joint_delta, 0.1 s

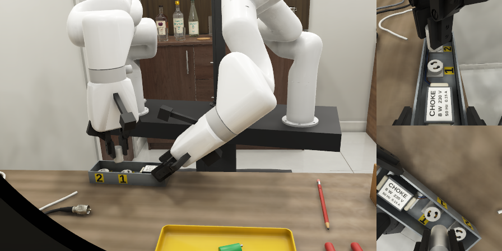R joints 27 53 -7 51 5 77 -26, 693 -50 888, 0 0 -100, 74 -67 0, 19. L joints 42 49 -42 91 93 73 -122, 672 56 838, 10 -78 -62, -99 -13 0, 60. Camera 1359 349 1203, -89 -30 -34, -30 95 -5

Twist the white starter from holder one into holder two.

R509481455538537485756481 L499502501499501500500480
